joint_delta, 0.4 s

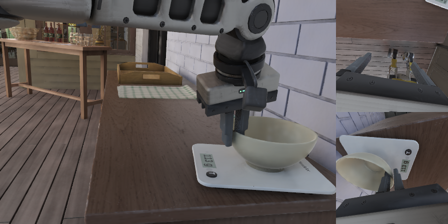R joints 90 -2 -93 28 -72 71 -77, 637 4 74, 14 36 -92, -95 -20 -22, 11. L joints -20 137 43 115 -45 83 -132, 344 210 253, 0 0 -100, 0 -100 0, 110. Torso joints 379. Camera 513 -442 232, 2 96 -26, 100 -1 6

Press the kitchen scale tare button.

R501500500499500501499524
